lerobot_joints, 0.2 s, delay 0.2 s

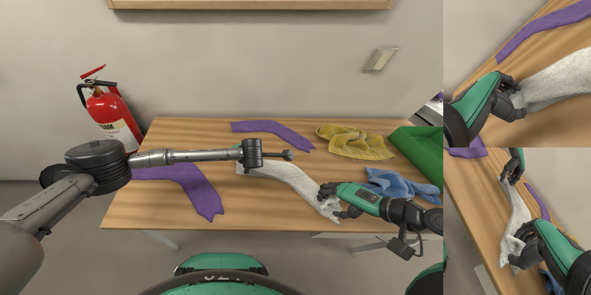R joints -39 25 38 134 70 -65 -42, 296 -344 838, 10 5 -99, 85 51 11, 39, tips 15 20 124, 21 74 125, 4 75 125, -12 74 122, -28 76 109. L joints 70 11 -89 97 28 -85 86, 454 -93 839, -1 0 -100, -100 4 1, 44, tips 15 -17 125, 22 -76 126, 4 -76 125, -13 -76 121, -28 -79 109. Torso joints 265. Base. Head 0 43. Camera 126 0 1316, 66 0 -75, 0 -100 0
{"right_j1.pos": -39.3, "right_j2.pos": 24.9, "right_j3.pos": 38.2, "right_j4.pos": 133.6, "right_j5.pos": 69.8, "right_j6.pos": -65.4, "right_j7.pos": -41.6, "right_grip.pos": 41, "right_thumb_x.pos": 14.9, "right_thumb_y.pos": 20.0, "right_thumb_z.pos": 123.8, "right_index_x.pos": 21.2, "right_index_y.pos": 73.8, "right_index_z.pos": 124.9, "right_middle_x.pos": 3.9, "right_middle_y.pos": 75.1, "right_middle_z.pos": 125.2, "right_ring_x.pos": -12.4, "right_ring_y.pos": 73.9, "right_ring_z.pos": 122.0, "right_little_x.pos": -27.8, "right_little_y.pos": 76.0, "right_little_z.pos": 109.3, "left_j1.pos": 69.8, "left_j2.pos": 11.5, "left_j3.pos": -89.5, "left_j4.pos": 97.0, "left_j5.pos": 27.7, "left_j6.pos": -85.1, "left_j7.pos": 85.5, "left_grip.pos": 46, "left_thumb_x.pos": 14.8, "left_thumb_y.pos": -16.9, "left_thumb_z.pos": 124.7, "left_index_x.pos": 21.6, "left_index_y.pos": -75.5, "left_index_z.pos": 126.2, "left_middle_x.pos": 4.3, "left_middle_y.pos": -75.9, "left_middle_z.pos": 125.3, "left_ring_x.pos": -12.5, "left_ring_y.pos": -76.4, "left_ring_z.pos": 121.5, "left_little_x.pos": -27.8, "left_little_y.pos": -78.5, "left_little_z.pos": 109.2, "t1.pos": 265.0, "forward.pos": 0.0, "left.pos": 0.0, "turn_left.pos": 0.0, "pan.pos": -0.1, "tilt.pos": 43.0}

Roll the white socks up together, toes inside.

{"right_j1.pos": -38.9, "right_j2.pos": 24.8, "right_j3.pos": 37.3, "right_j4.pos": 133.1, "right_j5.pos": 69.5, "right_j6.pos": -64.7, "right_j7.pos": -41.8, "right_grip.pos": 0, "right_thumb_x.pos": 17.6, "right_thumb_y.pos": 53.6, "right_thumb_z.pos": 114.4, "right_index_x.pos": 19.9, "right_index_y.pos": 53.2, "right_index_z.pos": 120.2, "right_middle_x.pos": 3.9, "right_middle_y.pos": 62.4, "right_middle_z.pos": 122.4, "right_ring_x.pos": -12.4, "right_ring_y.pos": 64.8, "right_ring_z.pos": 122.0, "right_little_x.pos": -27.8, "right_little_y.pos": 66.8, "right_little_z.pos": 109.3, "left_j1.pos": 69.7, "left_j2.pos": 11.4, "left_j3.pos": -89.5, "left_j4.pos": 96.9, "left_j5.pos": 27.8, "left_j6.pos": -85.1, "left_j7.pos": 85.5, "left_grip.pos": 46, "left_thumb_x.pos": 14.9, "left_thumb_y.pos": -17.0, "left_thumb_z.pos": 124.8, "left_index_x.pos": 20.5, "left_index_y.pos": -76.4, "left_index_z.pos": 125.4, "left_middle_x.pos": 3.8, "left_middle_y.pos": -76.9, "left_middle_z.pos": 125.3, "left_ring_x.pos": -12.5, "left_ring_y.pos": -76.5, "left_ring_z.pos": 121.4, "left_little_x.pos": -27.7, "left_little_y.pos": -78.3, "left_little_z.pos": 109.1, "t1.pos": 264.9, "forward.pos": 0.2, "left.pos": 0.1, "turn_left.pos": 0.0, "pan.pos": -0.1, "tilt.pos": 43.0}
